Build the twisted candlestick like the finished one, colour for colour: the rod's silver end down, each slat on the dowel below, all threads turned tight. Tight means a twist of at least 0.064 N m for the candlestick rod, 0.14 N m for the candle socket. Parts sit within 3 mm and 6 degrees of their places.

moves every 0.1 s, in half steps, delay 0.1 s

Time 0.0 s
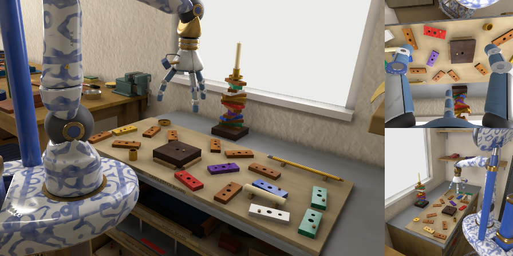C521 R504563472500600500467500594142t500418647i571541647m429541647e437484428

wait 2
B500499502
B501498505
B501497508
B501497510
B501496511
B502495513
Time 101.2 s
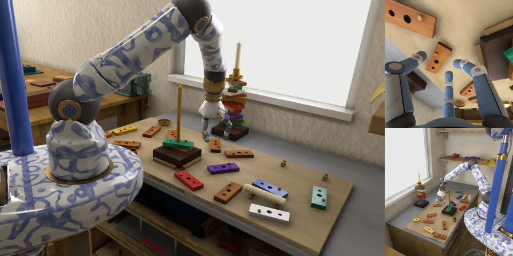C521 R527607512501599516400500505041t500444647i513507648m488507648e504501437

R499520497
R499536497m501499500
R498546496498500499500i499500500
R497540498e513520509
R498528499
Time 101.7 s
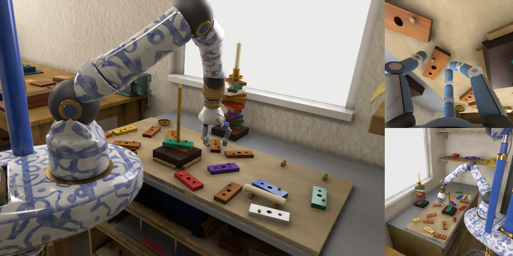C521 R527614511501599515400500505036t500444647i509505647m491505647e506504439

R501514498
R500504500
hold
hold
Rt500513500i498499500m502499500
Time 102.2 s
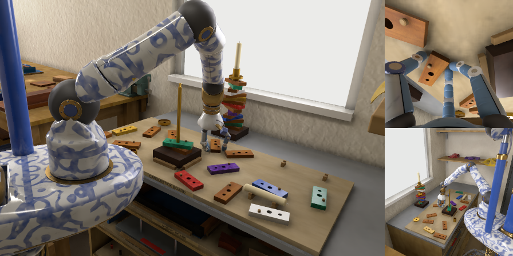C521 R526618511501599515400501505035t500444647i509505647m491505647e508506440

Rt500521500
Rt500520500
Rt500519498m501499499
Rt500522496i499495498m502496498
Rt500525494i498491497m503493497
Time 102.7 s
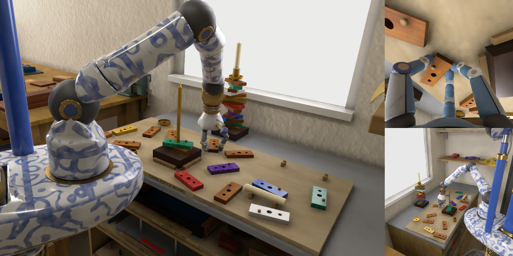C521 R527618511501599515400501505027t500459648i507508648m492508648e508506440

Rt500525492i498486495m504489495
Rt500525492i496484494m504484494
Rt500525492i494483493m506483493
hold
hold
R500486500
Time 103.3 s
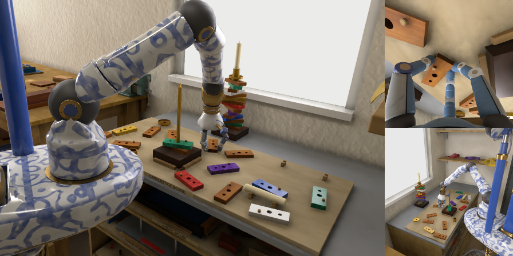C521 R526618511501599515400501505026t500461648i507509647m493509647e508506440

R500468500500502500500
R500440500500506500500
R500416500500512500500
R500394500502522501500
R497382501502532501500
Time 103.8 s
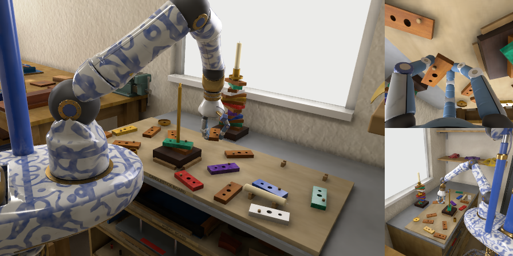C521 R527600511503599515401501515026t500461648i507509647m493509647e501497435

R497376501501540498500
R494374501501546498500
R488374497500552500500
R479380491502554501500
R462382485502558501500
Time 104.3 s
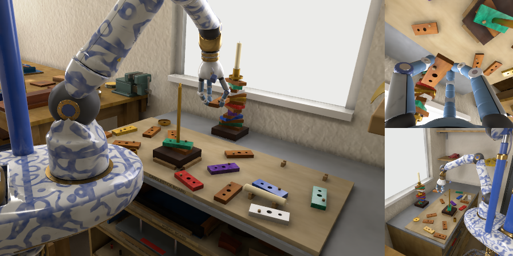C521 R525570511509599514414501551026t500461648i507509647m493509647e487484433

R448388478500560500500
R433400471500560500500
R422412466500556500500
R412422460500552500500
R406430458500546500500
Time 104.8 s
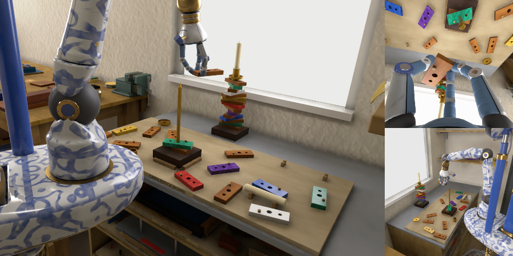C521 R506541502517598508455501589026t500461648i507509647m493509647e452470429

R411440461500538500500
R422450466499530502500
R447466475499520502500
R468480484499510502500
R487490491e481504504
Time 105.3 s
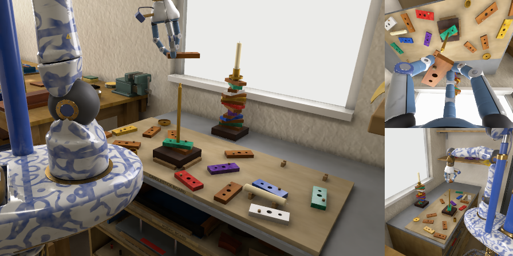C521 R489530494519598504477501597026t500461648i507509647m493509647e429470428

hold
R500500500
hold
hold
R501510498
R503524499499502502500
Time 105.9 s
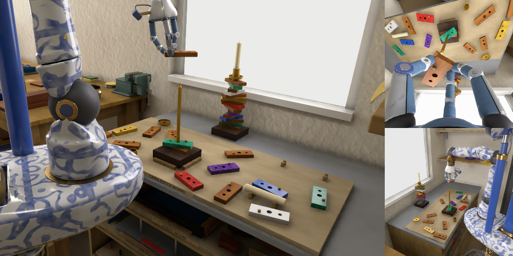C521 R488530494518598503478501597026t500461648i507509647m493509647e426471428

R501544498
R504564498499500502500
R502570497499500502500
R501568498
R500556500
